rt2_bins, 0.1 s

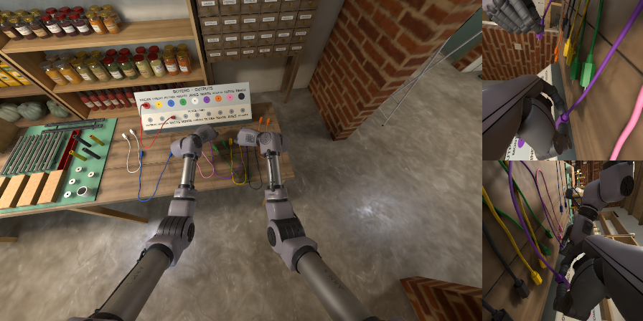R 685 -8 888, 72 16 -67, -10 99 13, 4, tips 15 32 109, 22 55 109, 5 46 62, -12 43 56, -28 40 51. L 737 169 848, 73 17 -67, -34 93 -13, 3, tips 15 -32 108, 22 -56 109, 5 -44 67, -11 -40 59, -27 -38 54. Base. Head 0 63. Camera 223 0 1538, 45 0 -89, 0 -100 0

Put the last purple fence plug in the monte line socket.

0 128 128 128 128 128 128 255 128 128 128 128 128 128 128 128 128 128 128 128 128 128 128 128 128 128 128 128 128 255 128 128 128 128 128 128 128 128 128 128 128 128 128 128 128 128 128 128 128 128
